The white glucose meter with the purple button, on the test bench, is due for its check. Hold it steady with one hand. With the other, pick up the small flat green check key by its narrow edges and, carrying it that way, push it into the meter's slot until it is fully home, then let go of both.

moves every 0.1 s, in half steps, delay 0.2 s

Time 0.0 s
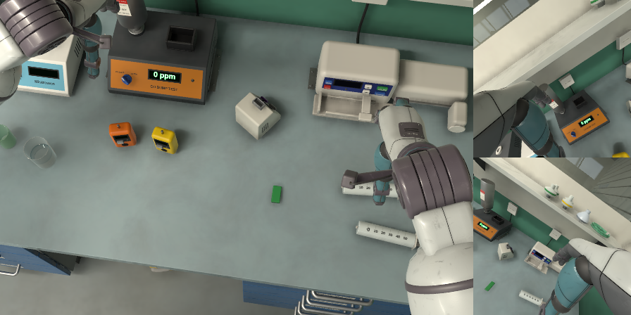C570 R557740333499600499515501599119t521486652i530630654m506630655e580722202 L431746397500600500485500401119t522514652i530370654m506370654e333746330

hold
Le495486494
Le487462483
Le482448474
Le484444473
Le484444471
Le487444469
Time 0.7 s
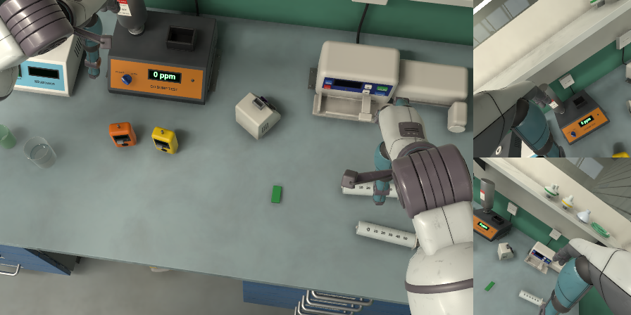C570 R557740333499600499515501599119t521486652i530630654m506630655e580722202 L431746397500600500485500401119t522514652i530370654m506370654e331737326

Le489444467
Le493444467
L500498500e497444468
Le499446466
Le501446464
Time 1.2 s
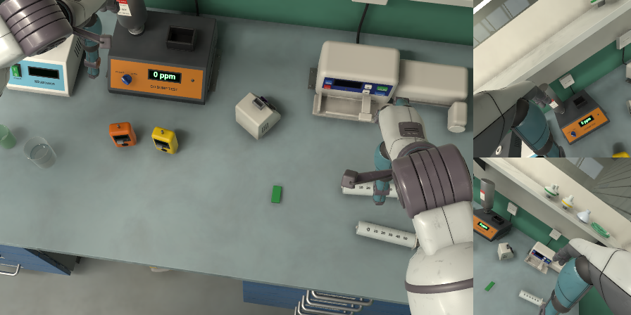C570 R557740333499600499515501599119t521486652i530630654m506630655e580721202 L431746397500600500485500401119t522514652i530370654m506370654e329722318

L498500500e503452468
Le502472482
hold
hold
hold
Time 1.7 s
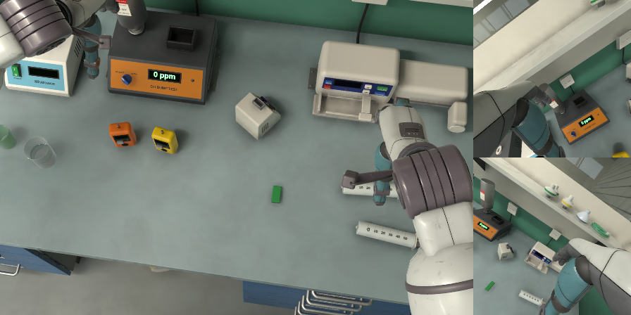C570 R557740333499600499515501599119t521486652i530630654m506630655e580722202 L431746397500600500485500401119t522514652i530370654m506370654e329713312

hold
hold
Li499500500m500510500
Li496500500m500537493
Li493500499m501564468
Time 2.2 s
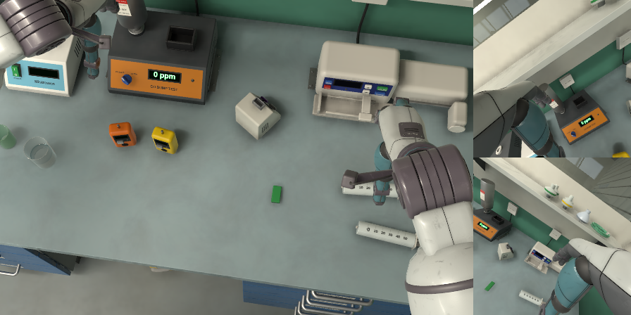C570 R557740333499600499515501599119t521486652i530630654m506630655e580722202 L431746397500600500485500401119t522514652i530370654m506372655e329714312

Li493500499m502559450
Lm503534450
hold
hold
Lm500500496
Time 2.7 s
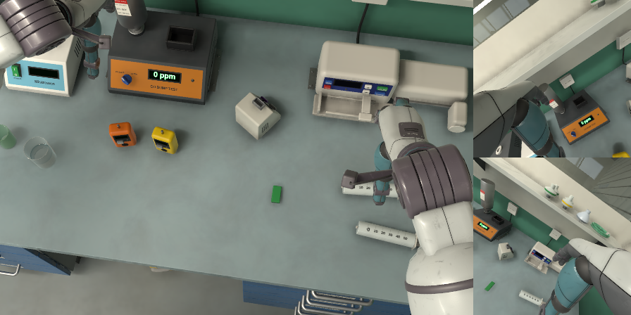C570 R557740333499600499515501599119t521486652i530630654m506630655e580722202 L431746397500600500485500401085t522514652i522371653m508445597e329714312

Lm500500498
R498510504500498502500t500503501i500497501m500497500 L513502493498504500500t500497501i500510502e503510508
R495530510498492506500t500506501i500493501m500493500 L534502479496514498500t500493501i500514502e506534527
R492552519497486510500t500510501i500490501m500490500 L561510465492524495500t500491501i500515501e512560545
R489570531497480514500t500506500i500496500m500495500 L580518455491532493500t500490500i500511500e521580558
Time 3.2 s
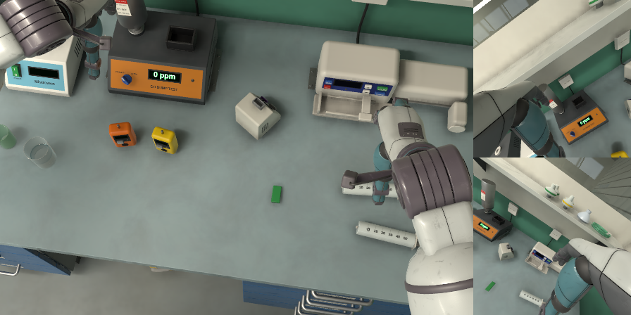C570 R556743333498600499513501599116t521489653i530626655m506627654e581723202 L433746395501600499481499402077t522510653i521380654m508446593e330716314

R485578539495478516500t500505500i500497500m500495500 L591530447489536491500t500490500i500510500e533590563
R482578543495476516500t500503501m500498500 L591536443487538491500t500490500i500510496e534576551
R476572544497476516500t500511502i500493501m500495500 L589542445487540491500t500489500i501511490e537554537
R474568548497476518500t500501500i500499500m500498500 L587546445487540491500t500490499i502510485e534544529
R474566552497478518500t500502500i500499500 L587556445487540491500t500490493i502509485e538546529
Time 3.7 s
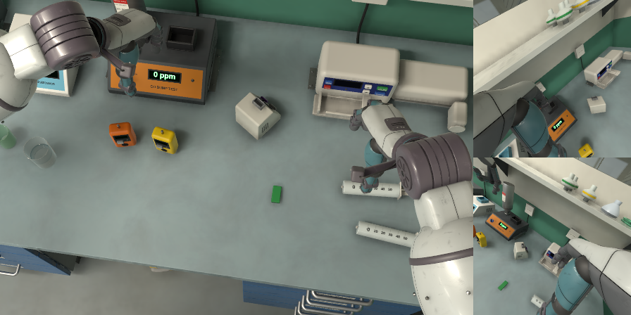C570 R550763343485599492491506599094t522502654i530616655m506618654e584729211 L457754381506599488449492414048t522492653i522402647m508446593e337734327

R473562560495478518500t500508500i500496500m500497500 L585560449487538491500t501489486i502508491
R469560562495476518500t500497499i500502499m500501500 L582566451487538491500t502489482
R466556565497476516500i500502499m500501500 L580566453487540489500t502491487
R464554565497478516500 L578572452487540489500t501492494i501504500e548566528
R464550565497478516500 L576574454487538491500t499499501i500502499e550564524
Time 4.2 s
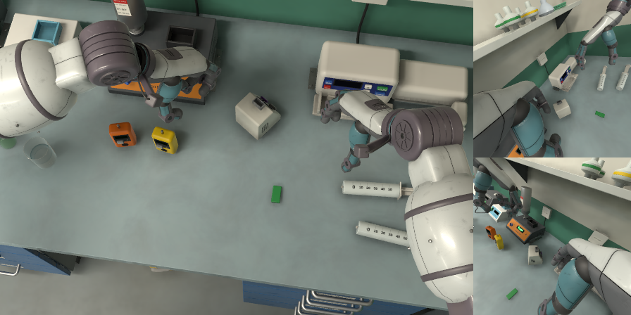C570 R543776356475595484471509595096t521501654i530617655m506617654e582731229 L477768369506597477425489435027t524476635i525411635m508446593e348748335

R462546567497478518500 L576578454487538491500t500495500i501508497m500500497e558568523
R462544569497478518500 L574580456487538491500t500502499i500501500m500500501e562574521
R462542573495478516500 L570584458489538491500t501499498m500500501e561578517
R460538573497476516500e467542608 L567584462489538491500t500497499e565580511
R456536573497476516500e467564608 L563588461487538491500t501493498i501506498m500500498e568580508
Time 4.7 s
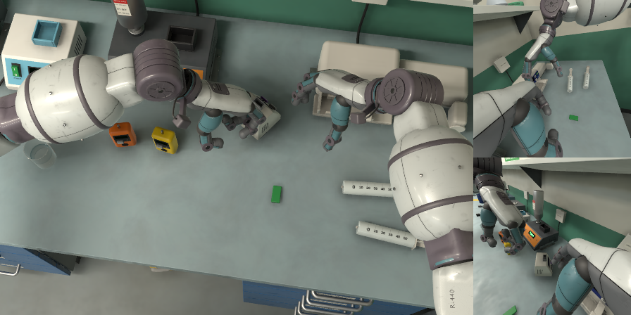C570 R532789375465590473450507586099t521498653i530617654m506617654e576736254 L497790356503593464405491469021t524472633i525415635m508446593e362765341

R460536573495478516500e463578609 L563590463487538491500t500499500i500500501m501500500e568570504
R458534573495478516500e448578612 L561594465489538491500t500499500i500501500m500500501e570572498
R456534573495478518500e438582613 L555596466489538491500i499497501m500500501e575580494
R456530567497480516500e433576603 L545592472489536491500e571578490
R461530555497486510500e439564583 L534582481491530493500e559566487
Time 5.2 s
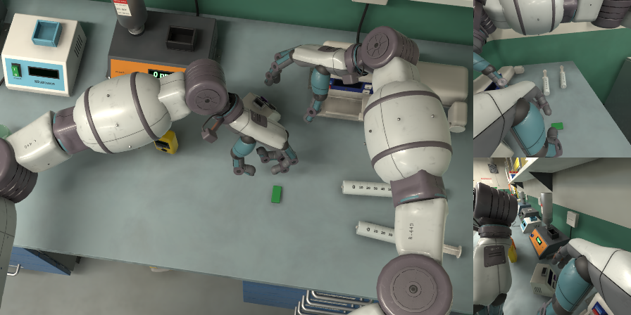C570 R522796391460584462434502575099t521498653i530617654m506617654e564754283 L511811348497590456400496500017t524468633i526417635m509446593e381784341

R471524538498492504500e455546554 L521564488494520496500t500501500i500499500e541548489
R478520520e475530530 L513546491e521532494
R487512509500500500500e491516511 L504528494e506514499
hold
hold
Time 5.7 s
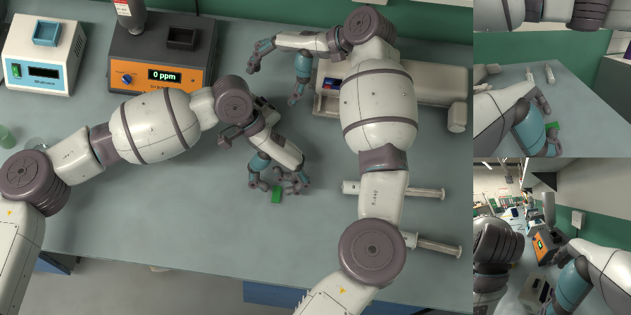C570 R515802400459581458429500570099t521498653i530617654m506618654e553765296 L516826344493587452401500515018t524469633i525415635m509446593e391795340

hold
hold
hold
Le496476504
L500500500e492452505
Le490440505
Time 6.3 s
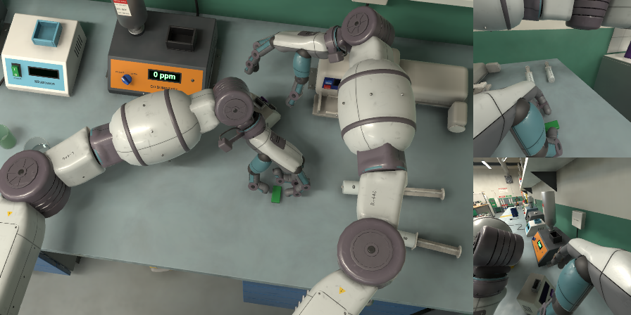C570 R515802400459581458429500570099t521498653i530617654m506618654e553765296 L516827344493587452401500515018t524469633i525415635m509446593e390794340

Le492438503
L498502502e498438504
Le498436500
Le502452500
hold
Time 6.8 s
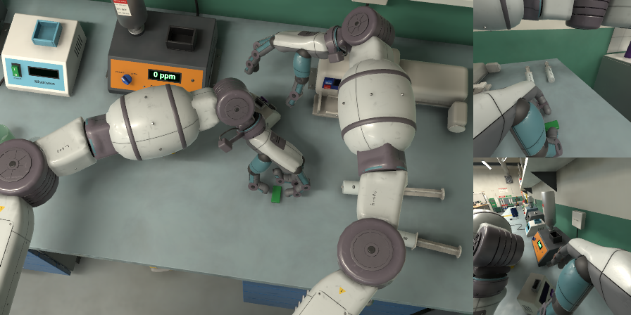C570 R515802400459581458429500570099t521498653i530617654m506618654e553765296 L516827344493588452401500515018t524469633i525415635m509446593e389778341

hold
hold
hold
hold
R497516488t500504500i500496500m500497500 L502504502
R492534477t500506500i500494500m500495500 L503510506
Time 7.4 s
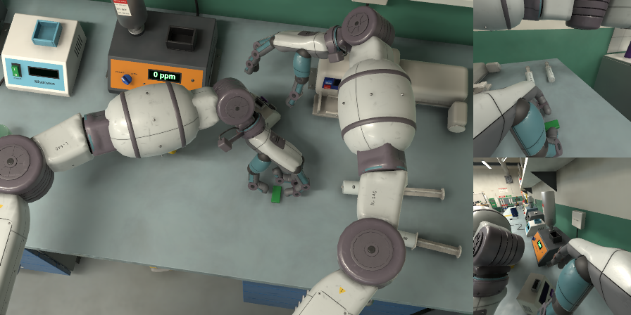C570 R515802400459581458429500570099t521498653i530617654m506618654e554765296 L516826344493588452401500515018t524469633i525415635m509446593e389775341

R484550471t500506500i500494500m500495500 L505514508500502500500
R478554470t500506500i500494500m500495500 L507514507
R476552472t500505500i500494500m500495500 L504514504
R480544476t500505500i500494500m500495500 L500514500
R483532483t500505500i500494500m500495500 L500512500
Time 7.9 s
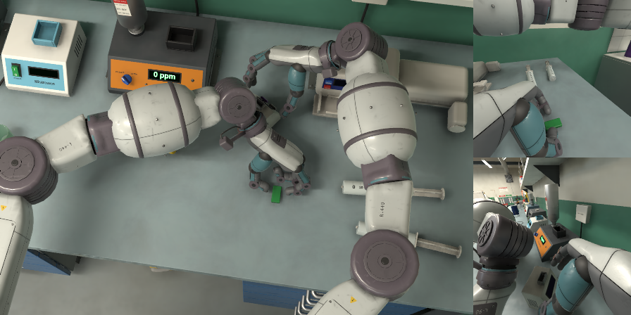C570 R511812394459581458429500570084t522506653i530609654m506611654e561769289 L517829346492588452401500516018t524469633i525415635m509446593e391778340

R489522489t500505500i500499500m500495500 L500510500
Rt500505500m500495500 L500508500
R498504498t499500500m500495500 L500508500
Rt500503500i500497500m500499500
Rt500509500i500493500m500498500 Lt499500501
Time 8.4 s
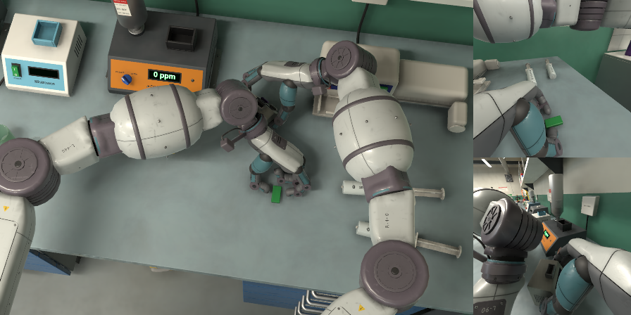C570 R508818391459581458429500570073t522512653i530605654m506604655e564771287 L517831346492588452401500516018t525469633i525415635m509446593e391779340

Rt501515499i500490500m500497499
Rt501515499m500496499
Rt500515499i500490500m500494499
Lt498500501i499500501
R500502502
Rt501515499
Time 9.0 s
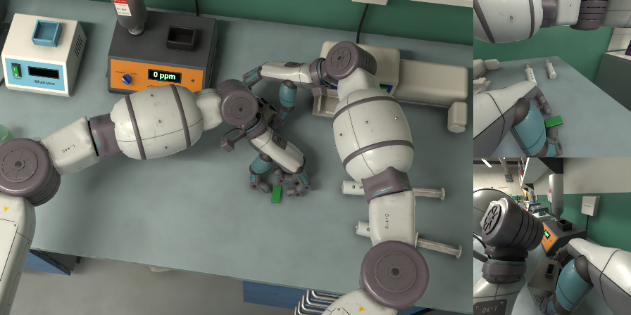C570 R508818391459581458429500570070t521513653i530603655m506604654e564771287 L517831346492588453401500516018t525469633i525415635m509446593e391779340

R502504502 Lt498500501
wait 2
R500502502 Li500499501
Lt499497500i500503500
Lt500495500i501505500
hold
Li500505500
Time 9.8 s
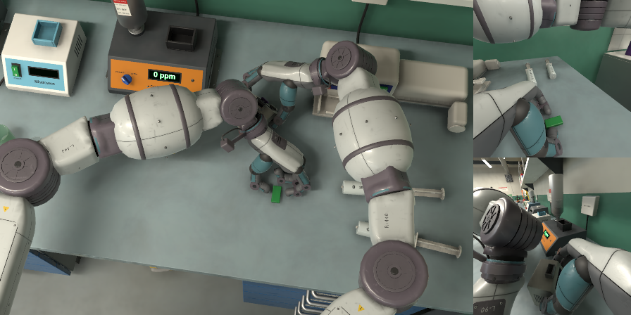C570 R508818391459581458429500570070t522513653i530603655m506604654e564771287 L517831346492588453401500516015t525467633i526418635m509446593e391779340

Li500505500
hold
Lt499498500i501505500
Lt499497500i501505500
Lt499497500
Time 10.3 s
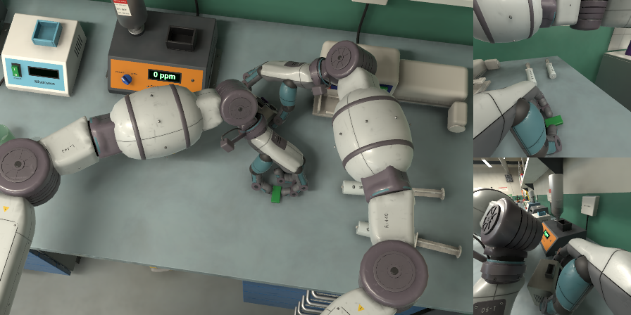C570 R508818391459581458429500570070t522513653i530603655m506604654e564771287 L517831346492588453401500516008t526464633i527425635m509446593e391779340

Lt499500500i500500499
Lt499498499i500502498m500500498
Lt499496499i500504498m500501496
L500502500
L500494500t499495499i501505498m500500496e500492500
L500484500i501505498m500500496e500486500
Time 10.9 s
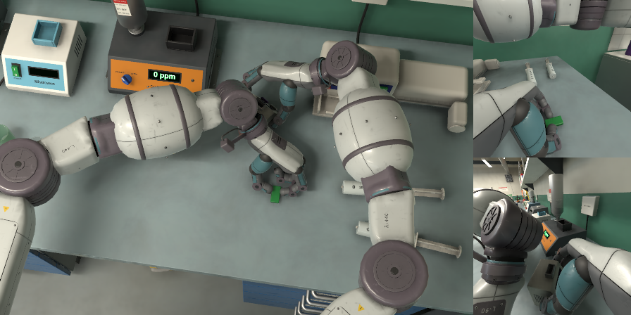C570 R508818391459581458429500570070t522513653i530603655m506604654e564771287 L517831346492588452401500516005t525462632i527427635m509446590e391779340

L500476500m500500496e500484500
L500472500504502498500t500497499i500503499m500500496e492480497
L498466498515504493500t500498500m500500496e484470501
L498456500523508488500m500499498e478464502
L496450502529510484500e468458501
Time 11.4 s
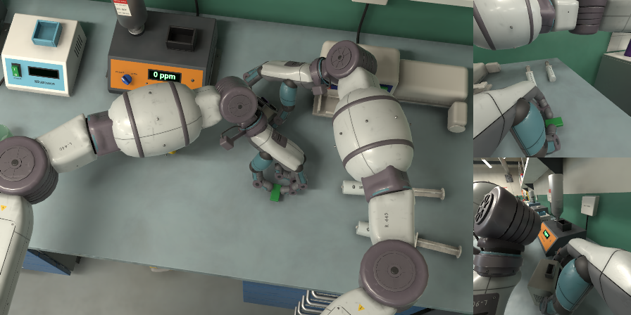C570 R508818391459581458429500570070t522513653i530603655m506604654e563770287 L517825346494591458402502518005t524462633i527427635m509446583e390774340

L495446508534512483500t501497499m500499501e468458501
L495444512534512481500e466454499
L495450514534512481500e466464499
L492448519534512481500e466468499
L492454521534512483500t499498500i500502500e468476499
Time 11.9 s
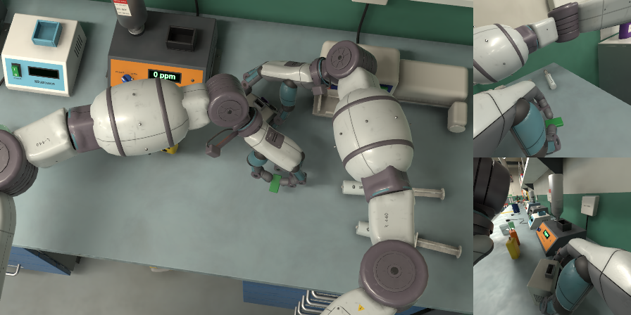C570 R508818391459581458429500570070t522513653i530603655m506604654e563771287 L516813349505599484405509528003t525461633i527429634m509445583e382763340

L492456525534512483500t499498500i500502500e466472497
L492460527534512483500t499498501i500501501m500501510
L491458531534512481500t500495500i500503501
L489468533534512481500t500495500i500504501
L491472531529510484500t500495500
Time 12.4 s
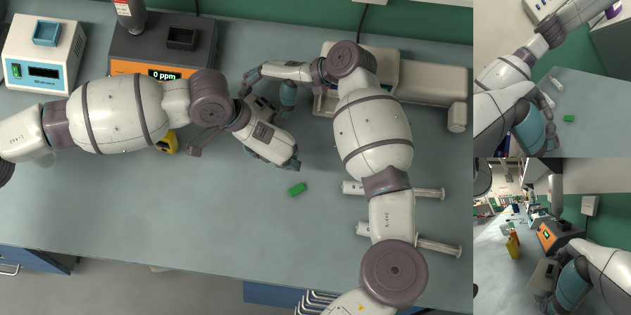C570 R508818391459581458429500570070t522513653i530603655m506604654e563770287 L515800358522596515411513543000t524456633i527432635m509446592e373758340

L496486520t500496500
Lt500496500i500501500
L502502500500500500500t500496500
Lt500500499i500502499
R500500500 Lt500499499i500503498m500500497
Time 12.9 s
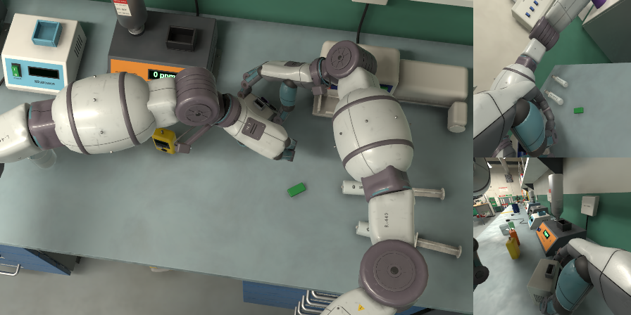C570 R508818391459581458429500570070t522513653i530603655m506604654e563770287 L514797361527593524413513548000t524451633i528434636m509446593e369758340

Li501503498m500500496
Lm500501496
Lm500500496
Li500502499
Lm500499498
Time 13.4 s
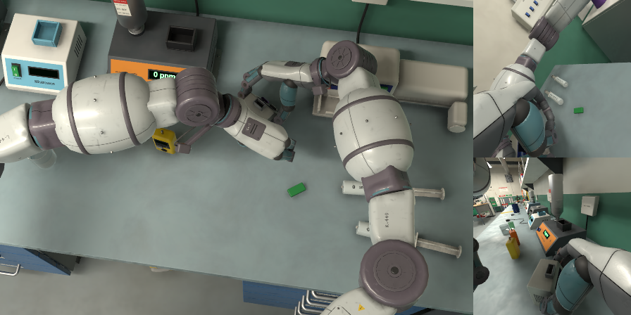C570 R509818391459581458429500570070t522513653i530603655m506604654e563770287 L514798361527593524413513548000t524452633i528435635m509446588e369758340

L507504493500506502500t501500500i500499500
L518514481502514504500t500507501i499491501m500500503
L531528470503524508500t500514501i498483500m500501505
L539540463503532510500t500516502i498482500m500500506
L541550463503536512500e572530498
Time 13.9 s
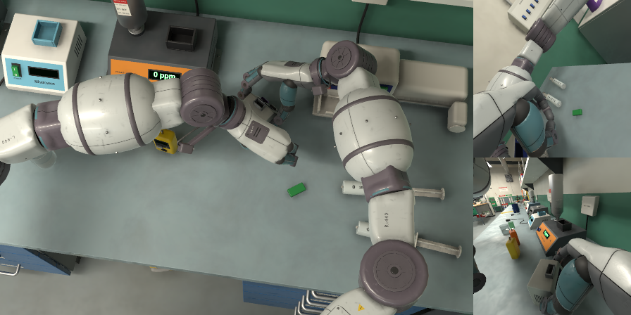C570 R508818391459581458429500570070t522513653i530603655m506604654e563770287 L517800358527594523417510555002t524458634i527426636m509446589e374761340

L539556465505538512500t500505499e577532496
L535560469505538512500e573530492
L531566470505538512500e571534490
L524560480503534510500e567532490
L515560483503530510500e557534491
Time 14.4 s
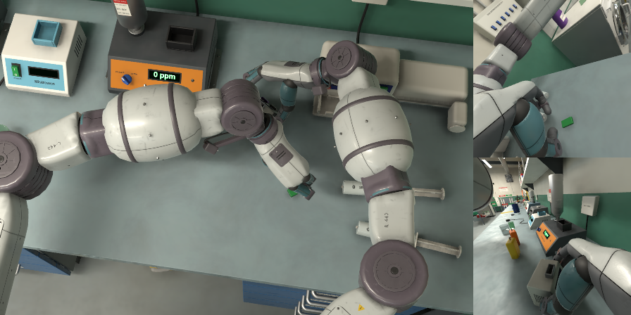C570 R508818391459581458429500570070t522513653i530603655m506604654e563770287 L527816349523596517442499582018t524469633i526415636m509446593e393769339

L509544491503520506500e537522493
L506534495502512504500e523514494
L502520500
L500512500
hold
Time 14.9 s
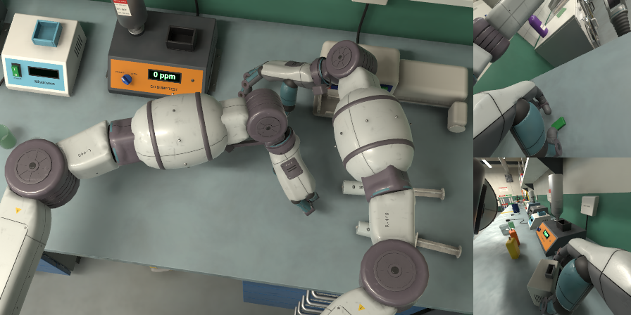C570 R508818391459581458429500570070t522513653i530603655m506604654e563770287 L529826347521596515454496589018t524469633i526414636m509446593e402775338

hold
hold
L504510502
L508518505
L508524503
L504520502
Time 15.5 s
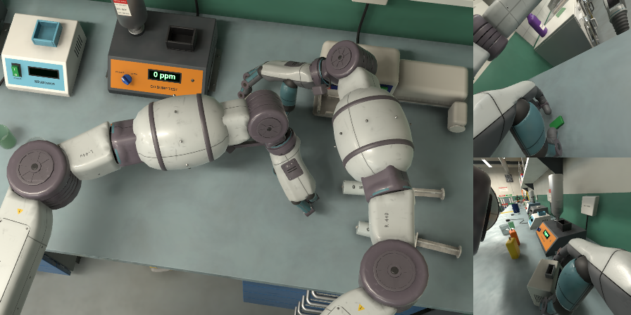C570 R508818391459581458429500570070t522513653i530603655m506604654e563770287 L530828347521597515454496589018t524469633i526414636m509446593e403777338

L500516502
L498512502
hold
hold
hold
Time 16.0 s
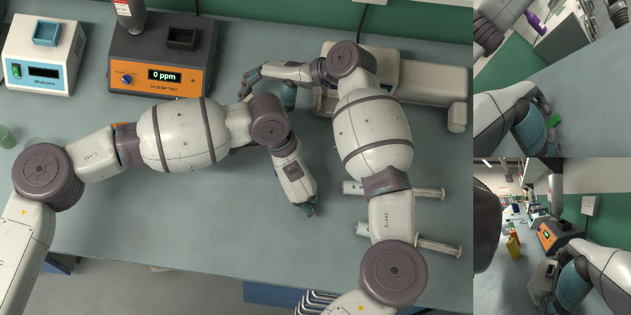C570 R508818391459581458429500570070t522513653i530603655m506604654e563770287 L530831348521597515453496588018t524469633i526415634m509446593e403779337

L498508502t500497500i500503501
Lt500495500i500504501
hold
Li500504501
Li500504501
Lt500499500i500504501
Lt500498500i500504501
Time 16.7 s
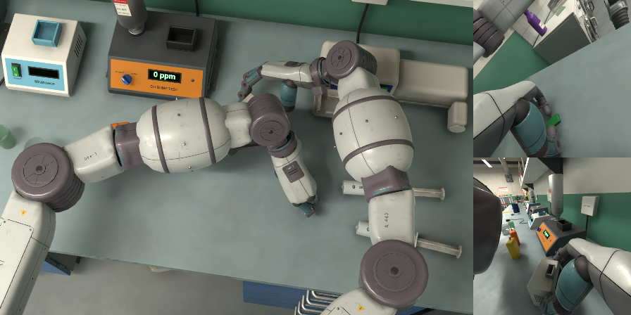C570 R508818391459581458429500570070t522513653i530603655m506604654e563770287 L530831347521597515454496588011t524464633i526420634m509446593e403779338

Lt500497500i500504501
Lt500497500i500504501
Lt500496500i500504501
Lt500500499i500500501
Lt500498498i500501499m500500497
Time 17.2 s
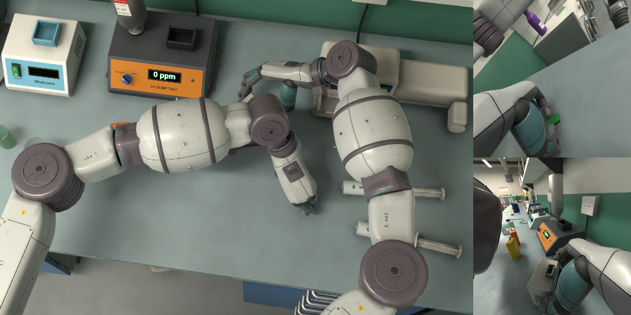C570 R508818391459581458429500570070t522513653i530603655m506604654e563770287 L530831347521597515454496588005t524461634i527426635m509446593e403779337

L500504504m500501496
L500494502t501496499i501503500m500501496
L498486500502496500500m500500496e494482501
L496484498500486500500m500500496e482476504
Ri499490499m501495500 L493488493500476500500m500500496
L489492489500468500500i500503499m500499497
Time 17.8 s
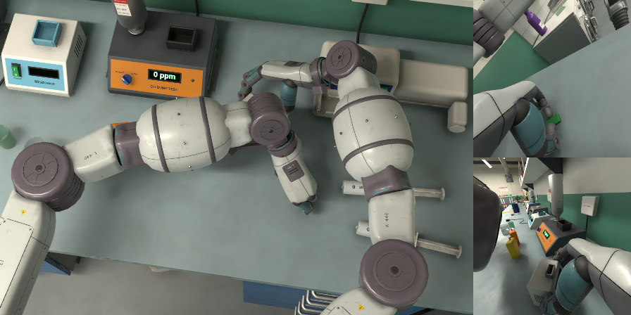C570 R508818391459581458429500570070t522513653i530603655m506604654e563770287 L530829348520597517450496587004t524461633i527426635m509446587e402776338

L487494487500466498500
L485494489500464498500i500503498
L485496487500464500500i500504498m500500499e461462505
L487498487500464500500t500496499m500500497e470454501
L487500487498464500500i501505498e468452499
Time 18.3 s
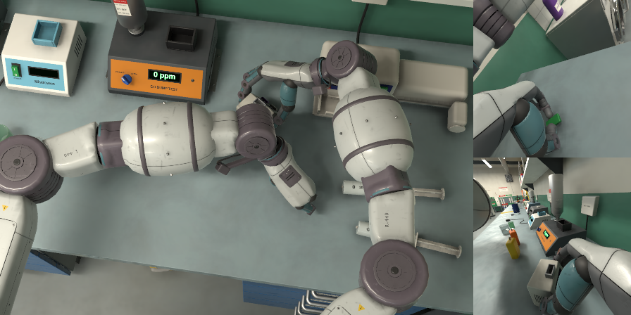C570 R508818391459581458429500570070t522513653i530603654m506604655e563770287 L527827345515596522429496570005t524461633i527426635m509445584e392769340

L485500489498464498500t501494498m500499497e476444496
L485502489500464500500
L487500489500466500500t501493497i501506497m500499498
L487508485500466500500
L487508489500464500500
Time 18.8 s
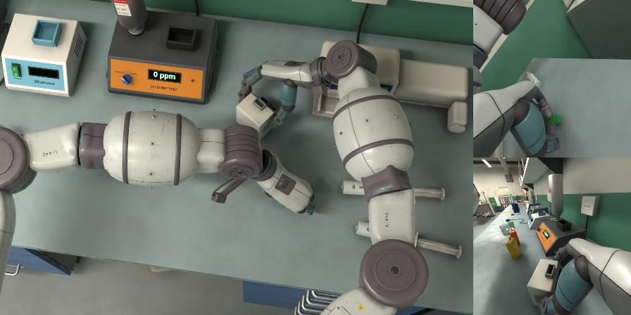C570 R508818391459581458429500570070t522513653i530603654m507604655e563770287 L523827342507596525410495544005t524461634i527426635m509444580e386754338

L489508491500466500500e504434480
L493510493500470500500e510444481
L496510496500480500500e513462485
L498510498500490500500
Lt501494498i501505498
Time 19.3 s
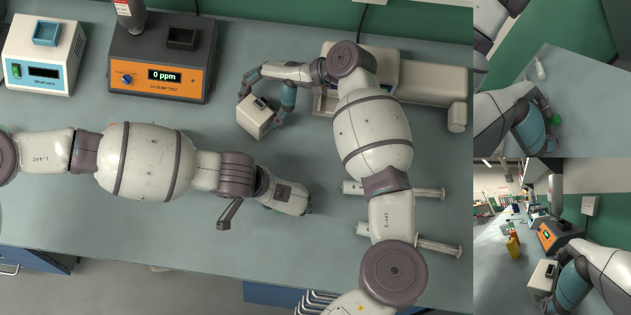C570 R508818391459581458429500570070t522513653i530603654m507604655e563770287 L520830340500596526401496516006t524461634i527426635m509444579e387741334

Lt501495498
L500506502t502495498
Lt502494498i501506497
Li501507497
Lt501497499i501503498
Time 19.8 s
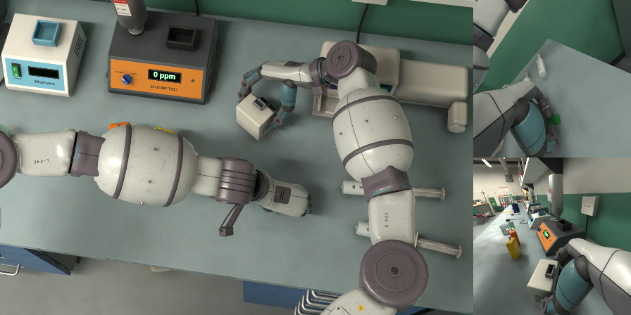C570 R508818391459581458429500570070t522513653i530603654m507604655e563770287 L520830340499596526401496514005t524461633i527426636m509444579e388740334

Lt500500501i500501500
Lt500501500i500499500
L500504500
Lt500502500i500498500
Lt500502500
Lt500506501i499493500m500500501
Lt501508500i498487500m500501506
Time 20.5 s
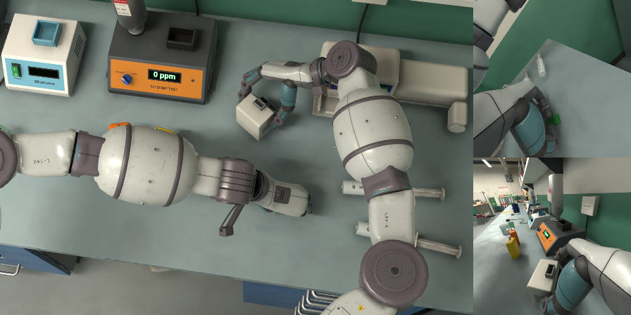C570 R508818391459581458429500570070t522513653i530603654m507604655e563770287 L520830340500596526401496514007t523462633i527425635m509444579e388740334

Lt501506500i498487500m500500507
Lt501502500i498490501m500500507
Li498494501m500500507
Li499496501m500501506
Li499498501m500501505
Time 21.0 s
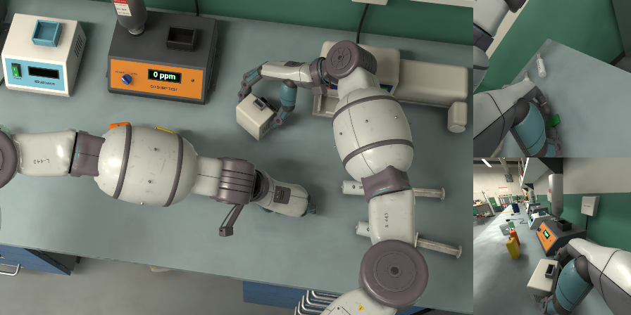C570 R508818391459581458429500570070t522513653i530603654m507604655e563770287 L520830340500596526401496514020t524469633i525412634m509444587e387740334

hold
Li500500502
Li500501502
Li500502502
Li500502501
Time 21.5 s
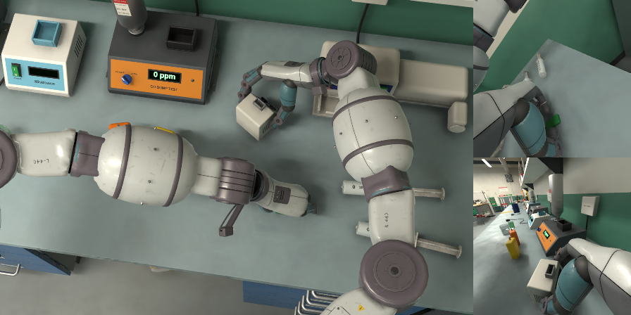C570 R508818391459581458429500570070t522513653i530603654m507604655e563770287 L520830340500596526401496514020t524469633i525412636m509446593e387740334

Li500502501
Li500502500
Li500502500
L498504502i500502500
L498500502
L500494502
L500490502494500501500
L502488504484500503500
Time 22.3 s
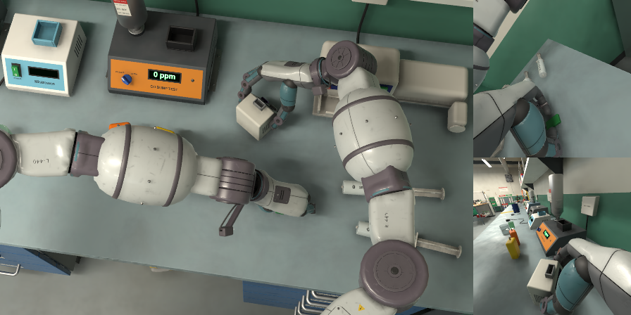C570 R508818391459581458429500570070t522513653i530603654m507604655e563770287 L520829340500597526401496514018t524469633i525415636m509446593e387740334

L501492506472500504500
L501492508464500503500
L501492508460498503500e494572520
L501492508459498505500
L501492506459500505500
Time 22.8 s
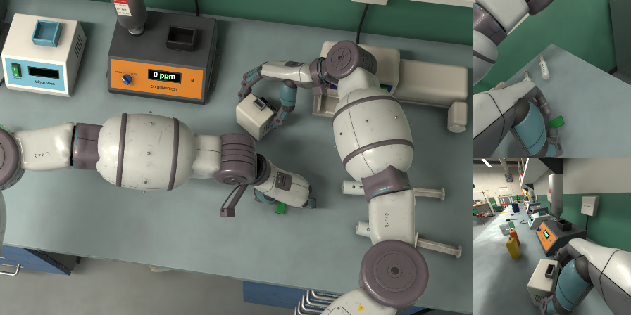C570 R508818391459581458429500570070t522513653i530603654m507604655e564770287 L520827340497600502401497515018t524469633i525415636m509446593e385754338

L502494504459500505500
L502496504459500505500e518560505
L502500504459500505500
L502504502461500505500
L502508504468498503500
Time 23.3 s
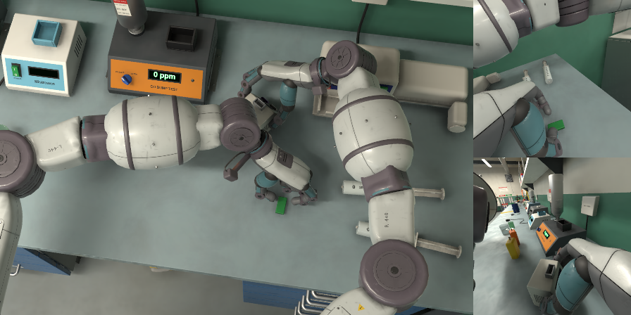C570 R508818391459581458429500570070t522513653i530603654m507604655e563770287 L520826340494593464401499516018t524469633i525415636m509446593e389770340

L502506502480498502500
L500504502490500501500
hold
hold
hold
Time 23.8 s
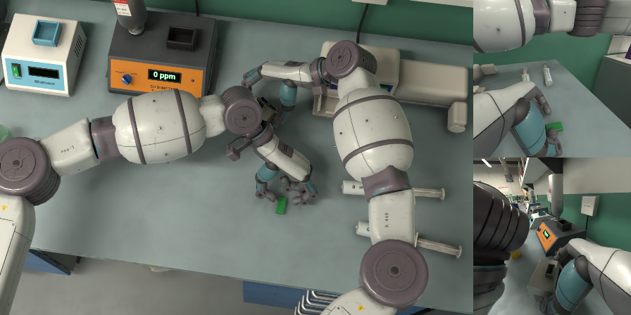C570 R508818391459581458429500570070t522513653i530603654m507604655e563770287 L520826339493587452401500515018t524469633i525415636m509446593e391778340

Rt501515499m499495499 L500510500502508500500
L498520500502516500500e522510496
L500526498500514500500e520512496
L500522500
L500516500
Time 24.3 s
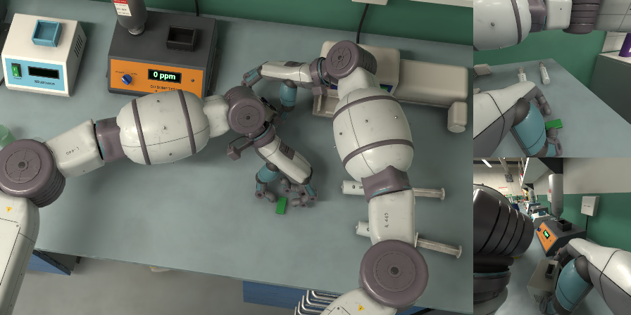C570 R508818391459581458429500570070t522513653i529603654m506603654e563770287 L520830339489588453403500523018t524469633i525415636m509446593e394780340

L500510500
L500506500
Li500499500
Lt499500500
hold
Lt499499500i500501500
Lt499495500i500505500
hold
Li500504500
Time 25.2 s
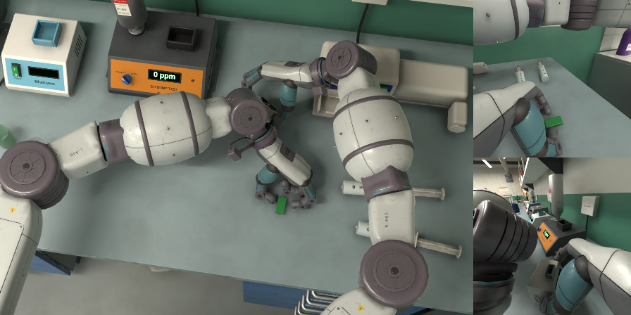C570 R508818391459581458429500570070t522513653i529603654m505603654e563770287 L520831339489588453403500523014t525467633i526418635m509446593e395781339

Li500505501
Lt499498501
Lt499498501i500505500
Lt500497501i501505500
Lt500497500i501505500
